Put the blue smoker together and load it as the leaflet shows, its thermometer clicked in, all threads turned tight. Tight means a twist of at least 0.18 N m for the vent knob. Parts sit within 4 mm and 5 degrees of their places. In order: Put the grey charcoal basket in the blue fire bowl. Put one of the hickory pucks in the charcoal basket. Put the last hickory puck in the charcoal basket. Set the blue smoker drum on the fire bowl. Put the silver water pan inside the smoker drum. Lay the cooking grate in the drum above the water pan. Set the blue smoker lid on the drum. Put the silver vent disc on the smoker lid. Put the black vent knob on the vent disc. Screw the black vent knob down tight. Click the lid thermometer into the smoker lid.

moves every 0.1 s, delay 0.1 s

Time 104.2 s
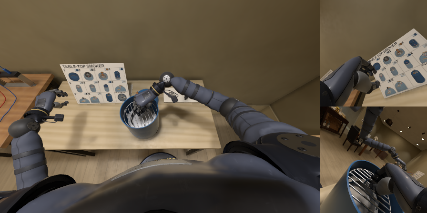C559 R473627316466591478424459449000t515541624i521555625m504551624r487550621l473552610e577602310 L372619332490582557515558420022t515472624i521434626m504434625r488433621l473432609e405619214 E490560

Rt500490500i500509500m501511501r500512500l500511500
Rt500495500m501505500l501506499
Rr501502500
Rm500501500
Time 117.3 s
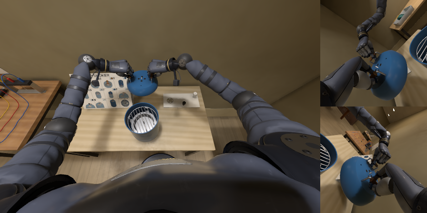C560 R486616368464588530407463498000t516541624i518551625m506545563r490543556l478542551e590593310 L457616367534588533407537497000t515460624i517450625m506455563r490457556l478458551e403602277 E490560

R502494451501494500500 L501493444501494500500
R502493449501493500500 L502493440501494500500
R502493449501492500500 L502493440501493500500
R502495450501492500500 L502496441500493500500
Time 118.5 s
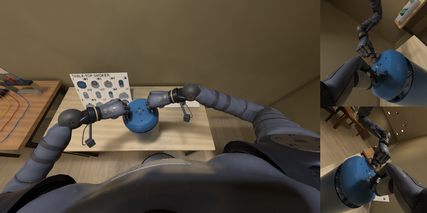C559 R487620321457587525410463474000t516541624i518551625m506545563r490543556l478542551e604597297 L459620314525586544410538476000t516460624i517450625m506455563r490457556l478458551e387607224 E490560

hold
hold
hold
hold
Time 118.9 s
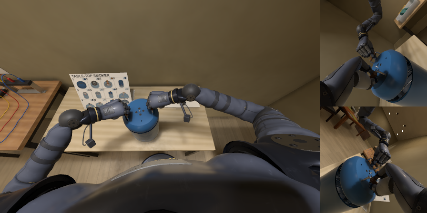C559 R487620321457587525411463474000t516541624i518551625m506545563r490543556l478542551e604597296 L459621313524586544410537476000t516460624i517450625m506455563r490457556l478458551e387607223 E490560

hold
R500503501500500503500 L499500500500500502500
R500506501501500505500 L499502500500500504500
R501508500501500504500 L500504500500500504500
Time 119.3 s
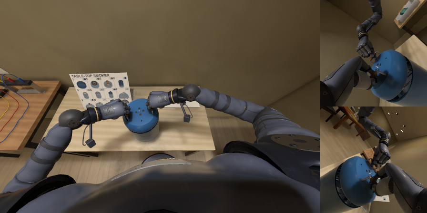C559 R487621321455586525412461474000t516541624i518551625m506545563r490543556l478542551e605597295 L459621313523587544410536476000t516460624i517450625m506455563r490457556l478458551e387607224 E490560

R502508501 L501505500501500503500
R503507501500500501500 L503505500
R504506501 L503504500
R503504501500500499500 L502505500500501499500
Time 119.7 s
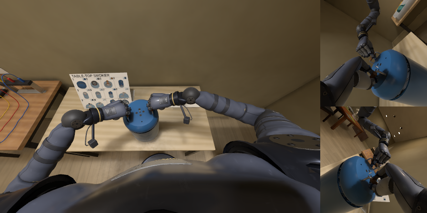C559 R487625321453584525413459474000t516541624i518551625m506545563r490543556l478542551e606598293 L460624314520587545408533476000t516460624i517450625m506455563r490457556l478458551e388608224 E490560

R502504500501500498500 L501506500500501498500
R499503499501500497500 L498507499500500497500
R498503499501500496500 L497507498501500496500
R499502500 L498504499
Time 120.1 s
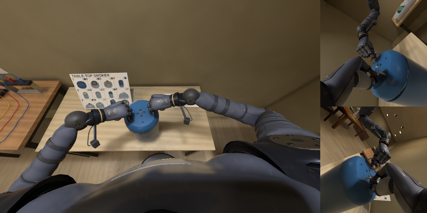C559 R488627321455586526411462474000t516541624i518551625m506545563r490543556l478542551e605598294 L460627314523587545410536477000t516460624i517450625m506455563r490457556l478458551e388608222 E490560

R500501500 L499501500
hold
hold
hold
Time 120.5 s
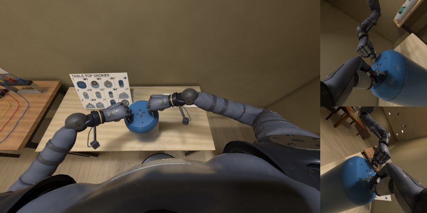C559 R487627321457586526411463474000t516541623i518551625m506545563r490543556l478542551e604599294 L459627314524586545410537477000t515459624i517449625m506455563r490457556l478458551e388608221 E490560

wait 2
Rt501509497i501491496 Lt501491497i502510497
Rt500499500i500499500 Lt501500500i500501500
Rt500498500i500501500 Lt500502500i500499500
Rt500497500i500502500 Lt500503500i500499499
Rt500496500i500503499 Lt500503500i500498499
Rt500492500i499508499m500499503r500499502l500499501 Lt500508500i499491499m500501503r500501502l500501501
Rt499487501i497516499m500500506r500500504l501497503 Lt500516500i498479498m500501506r500500504l501503503
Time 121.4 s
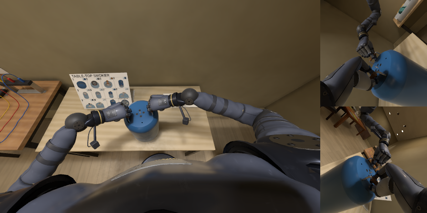C559 R487627321457586526411463474000t516537624i519556625m506545563r490543556l478542551e604599294 L459627314524586545410537477000t515463624i517447626m506455563r490457556l478458551e388608221 E490560

Rt500488501i497513500m500500506r500499504l500499504 Lt500518500i499483497r500501505l500501504
Rt500488501i498507500m500500506r500497504l501499503 Lt500518500i499491499m500500507r500503505l501501503
Rt500489501i499501501m500499505r500497504l500501504 Lt501516501i500500501r500503504l501500506
R500495501t500489501r500499504l501499504 L500496500t502514501m500500504r500502503
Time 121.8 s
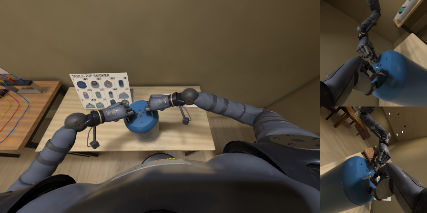C559 R487627321456586527411463473013t514529623i516569625m506544571r490541561l478540555e604599294 L459627314524586546410537477016t514474622i515429624m506456571r490459562l478460555e388608221 E490560

R500485501t501490501m500500502r500501503l501499504 L499486500t502513502r500500502
R500473501t501500501i500497500m500500502r500500503 L499475501m500500502r500500502e497498508
R500464500500501500500t501509499i500494498m500500501r500500501l500500501 L500467500t500494501
R506467508500505499500t500505500i500496500m500500501r500500501 L489471503500495498500t500489500r500500501
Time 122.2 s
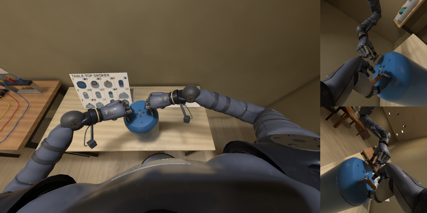C559 R488619321457586526411463474019t515521625i516568626m506543574r490540566l479539559e605596297 L459619314524586545410537477029t515487624i515431625m507457574r490460565l479461559e386607224 E490560

R515479522500510497500t500503500i499500500 L469485507500486495500
R521501532500514496500t500506499i500494499m500500499r500500499l500500499 L452500509500478492500t500494500e498490461
R523526536500515496500t500502500i500499500m500501500r500500501l501500500 L443513506500474491500e508494450
R524543535500515496500t500505499i501494499r500500499 L440521502500471491500e518500448
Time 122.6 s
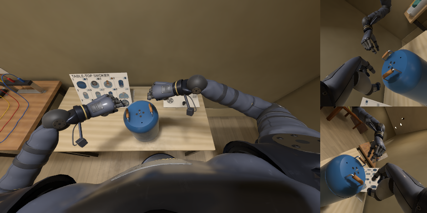C559 R494614332465588533406467488010t515529624i515563625m506543574r490540565l478539559e608593296 L444614317520584550421544457017t516476624i515431625m507456574r490460565l479460559e385603211 E490560

R524549534501515496500t501510497i502489497m500500498r500500498l501501498 L440525499500469490500e528505450
R523551533501515496500t499500500i499502500m500500501r500500501l500500501 L440527498500469490500e535510458
R522552533500516496500r500500501l500500501 L440528499500468490500
R521553532500516495500t499494502 L440529501500468491500
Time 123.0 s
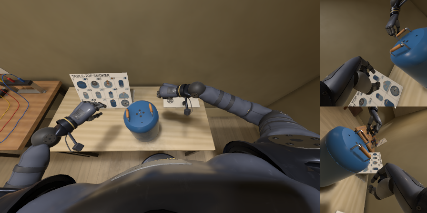C559 R504635347478590539404473509003t515533623i516559624m506544573r490540565l479539559e608599290 L418625317509582557454554429016t516475624i515431625m507456574r490460565l479460559e398606194 E490560

R520553532501515495500 L440529502500469491500
R520553532501515496500 L443526503500472491500
R520554532501516496500 L450523503500475492500
R520553532500516496500 L460518503500479494500
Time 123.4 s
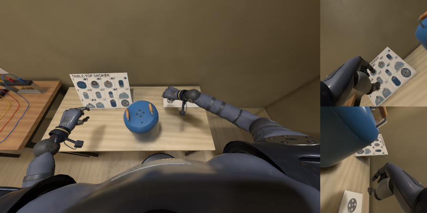C559 R513655359491590542407478528010t515529624i515564625m506544575r490540566l479539560e603605287 L396635317497581558491558419016t516475624i515431625m507456574r490460565l479460559e409613193 E490560

R520553531500515496500 L472513502500485495500e528520516
R519550530501515496500 L483508501500491497500e518513512
R517545528501514496500 L493504501e509506506
R514535523501511496500 Le503502502
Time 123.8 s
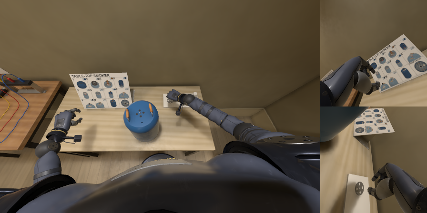C559 R523680374508590542415484551010t515529624i515564625m506544575r490540566l479539560e587616285 L382640318490582557514558419016t516475624i515431625m507456574r490460565l479460559e420620198 E490560

R510525518501508497500 L500500500500499500500
R505515511500505499500
R502506505
hold
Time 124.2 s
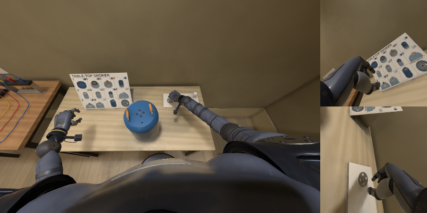C559 R527690381515590541421486559010t515529624i515564625m506544575r490540566l479539560e581618287 L382641318490582556515557420016t516475624i515431625m507456574r490460565l479460559e421621199 E490560

hold
hold
hold
R500510500
R500521500501500499500
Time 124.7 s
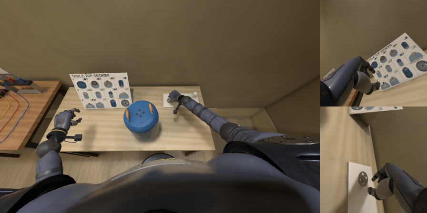C559 R527690381515590541421486559010t515529624i515564625m506544575r490540566l479539560e580618287 L382640318490582557515558420016t516475624i515431625m507456574r490460565l479460559e421621199 E490560

R499523500
R499518500
R500509500
R500503499
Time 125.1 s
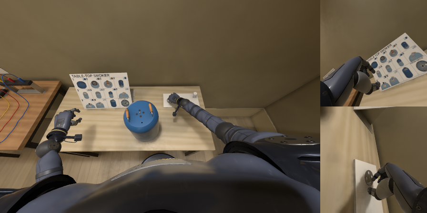C559 R527699381516589542421486559010t515529624i515564625m506544575r490540566l479539560e575619288 L382640318490582557515557420016t516475624i515431625m507456574r490460565l479460559e421621199 E490560

hold
Rt500505500i500497500
hold
Rt501505500i501497500
